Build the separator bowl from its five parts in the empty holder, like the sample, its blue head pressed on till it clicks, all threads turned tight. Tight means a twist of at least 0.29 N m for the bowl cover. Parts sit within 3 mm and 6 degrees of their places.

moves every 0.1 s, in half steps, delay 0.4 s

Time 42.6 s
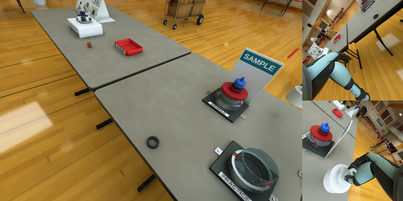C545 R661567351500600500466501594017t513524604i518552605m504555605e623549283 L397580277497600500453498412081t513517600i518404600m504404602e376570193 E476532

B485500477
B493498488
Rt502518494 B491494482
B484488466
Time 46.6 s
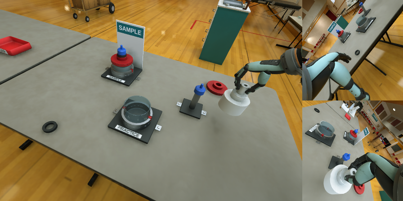C545 R578566336501600501433500574016t513525604i518552605m503555605e625573275 L396580278496600500453498412081t513517600i518404600m504404602e375571195 E476532

R390492500500486504500t501517494e469462560
R392492502502486504500t501518494i499488496e460466564
R392494504502486504500t502519493m501492497e448478571
R390492504502484504500t502520493e432492578
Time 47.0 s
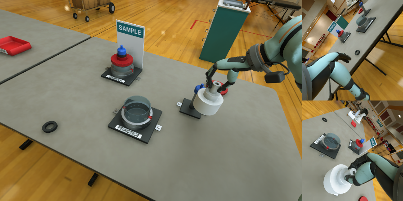C545 R554566334501600502425500566016t513525604i518552605m503555605e621566284 L396579278496600500453498412081t513517600i518404600m504404602e375571195 E476532

R390492504502484502500e418506581
R390492504502486502500e410512575
R390494504502486504500e404514568
R398496504502486502500t501519493e407514555
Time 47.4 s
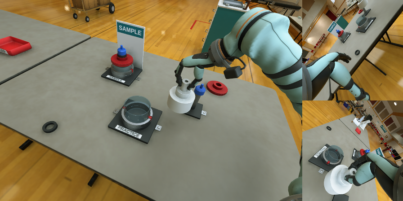C545 R530565334501600501419500558016t513525604i517552605m503555605e612557297 L396580277496600500453498412081t513517600i518404600m504404602e375570195 E476532

R424506502502490502500
R456516500502494502500
R482512497
hold
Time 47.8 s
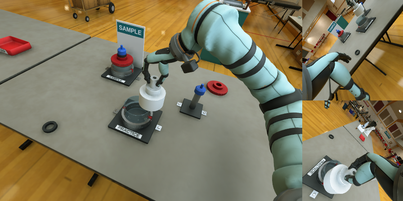C545 R506565334500600502413499549016t513525604i517552605m503555605e593558312 L396580277496600500453498412081t513517600i518404600m504404602e375570195 E476532

R502496498
R502496500500498502500
hold
hold
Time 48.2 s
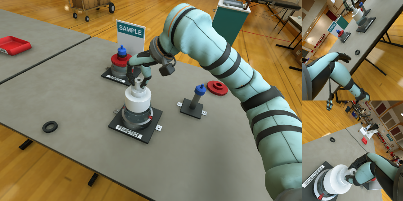C545 R498568333500600502411499545016t513525604i517552605m503555605e582561317 L396580277496600500453498412081t513517600i518404600m504404602e375571195 E476532

hold
hold
R504496496
R506498496
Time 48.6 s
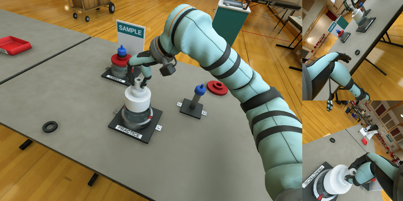C545 R498568334499600502410498545016t513525604i517552605m503555605e583562316 L396580277496600500453498412081t513517600i518404600m504404602e375571195 E476532

hold
hold
hold
R502502500
R502510500
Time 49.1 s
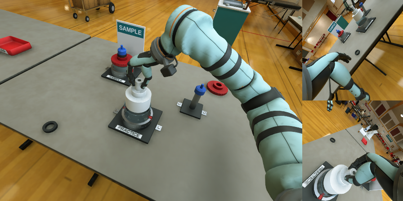C545 R498568333499600502411498545016t513525604i517552605m503555605e583562316 L396580277496600500453498412081t513517600i518404600m504404602e375571195 E476532

R502520500
R502530498
R504540498
R502546498e499544488
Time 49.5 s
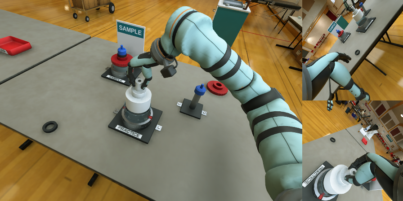C545 R498569334499600502411498545016t513525604i517552605m503555605e583562316 L396580277496600500453498412081t513517600i518404600m504404602e375571195 E476532

R502548498
R502542498
R502532498
R502520498t501518494
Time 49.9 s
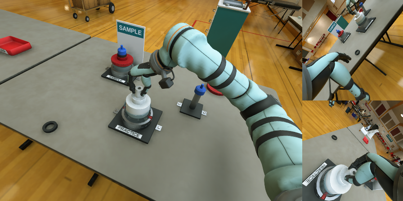C545 R499578334499600502411498545016t513525604i517552605m503555605e584567315 L396580277496600500453498412081t513517600i518404600m504404602e375571195 E476532

R500510498
R500504498
hold
hold
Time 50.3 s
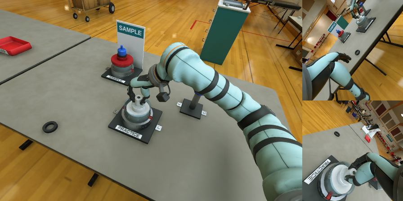C545 R499587334499600502410498545016t513525604i517552605m503555605e585575312 L396580277496600500453498412081t513517600i518404600m504404602e375571195 E476532

Rt501513496i500492497m500494498
R502498498t500505499i500497499m500498499
Rt500499500i500501500m500501500
Rt500499500i500501500m500501500
Rt500498500i500502500m500502500
Rt500498500i500502500m500502500
Rt500496500i500505500m500504500
Ri500505500
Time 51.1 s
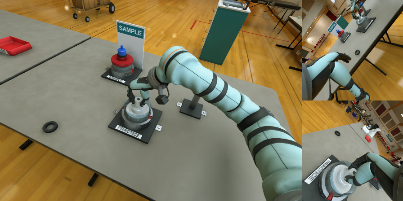C545 R498588334499600502411498545017t512524604i517553605m503555605e585577311 L396580277496600500453498412081t513517600i518404600m504404602e375571195 E476532

hold
hold
R502494500t501497500i500503500m501502500
R502476498t501492500i500508500m501507500
R504458502t500487500i500513500m500513500
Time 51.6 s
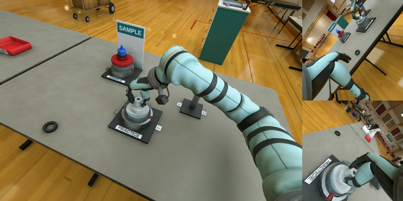C545 R498589334499600502410498545028t512519604i517559605m503560605e585577311 L396580277496600500453498412081t513517600i518404600m504404602e375571195 E476532

R519448515500504500500t500487500i500513500m500513500
R536450534500508500500e512472503
R555472553500512500500e520490493
R568500566500516500500
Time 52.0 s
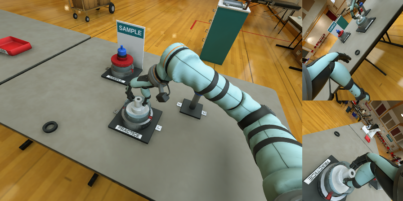C545 R498587334499600502411498545034t513516604i517563605m504563605e585575312 L396580277496600500453498412081t513517600i518404600m504404602e375571195 E476532

R572514572500518500500
R574516572500518500500
R574516570500516500500e515514487
R574516568500516500500e509514489
